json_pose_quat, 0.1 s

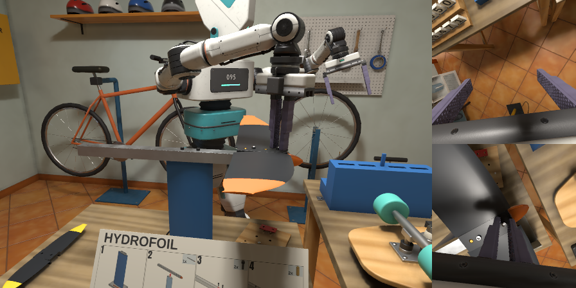R 614 -228 415, -1 0 -100, 99 12 -1, 16. L 458 392 483, 34 8 -94, -80 -50 -33, 128. Base. Camera 1020 -719 588, -77 57 -27, 59 81 1
{"right": {"position": [0.614, -0.228, 0.415], "rotation": [0.001, -0.663, -0.749, 0.003], "gripper": 0.016}, "left": {"position": [0.458, 0.392, 0.483], "rotation": [0.119, -0.856, 0.485, -0.131], "gripper": 0.128}, "base": [0.000, 0.000, 0.000]}

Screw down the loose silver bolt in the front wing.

{"right": {"rotation": [0.002, -0.446, -0.895, -0.001], "gripper": 0.000}}
